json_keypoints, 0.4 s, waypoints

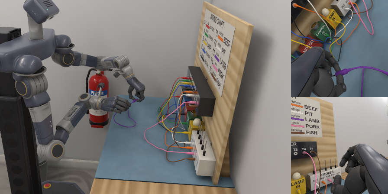R 490 -75 193, 93 3 -37, 29 -67 68, 11, tips 18 28 106, 18 66 108, 6 44 75, -10 40 66, -22 39 60. L 506 139 128, -2 1 -100, -93 37 2, 1, tips 18 -36 105, 18 -57 107, 7 -46 63, -10 -43 56, -22 -42 51. Base. Camera 567 -1238 786, -1 91 -41, 100 4 7
{"right": {"points": [378.4, -78.4, 237.0, 485.6, -64.5, 182.5, 494.6, -85.5, 203.7], "thumb": [17.8, 28.3, 106.1], "index": [17.8, 65.5, 107.6], "middle": [6.3, 43.5, 74.6], "ring": [-10.2, 39.9, 65.9], "little": [-21.7, 38.7, 59.5]}, "left": {"points": [508.3, 137.5, 248.0, 496.0, 142.6, 128.3, 515.2, 134.8, 127.8], "thumb": [17.9, -35.9, 105.5], "index": [18.4, -57.4, 107.4], "middle": [6.7, -45.5, 62.5], "ring": [-10.4, -42.8, 56.0], "little": [-22.1, -42.0, 50.7]}, "base": [0.0, 0.0, 0.000]}

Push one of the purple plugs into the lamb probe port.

{"right": {"points": [378.3, -78.9, 236.7, 485.5, -64.1, 182.5, 494.7, -85.3, 204.2], "thumb": [17.7, 28.8, 106.0], "index": [17.8, 65.6, 107.6], "middle": [6.2, 43.5, 75.1], "ring": [-10.2, 40.0, 65.9], "little": [-21.5, 38.7, 59.6]}, "left": {"points": [541.8, 48.3, 268.0, 531.2, 56.2, 148.3, 546.7, 43.6, 147.8], "thumb": [18.9, -47.9, 99.5], "index": [20.9, -44.3, 99.5], "middle": [6.7, -44.6, 63.3], "ring": [-10.7, -42.4, 55.8], "little": [-21.7, -42.0, 50.5]}, "base": [0.0, 0.2, 0.000]}
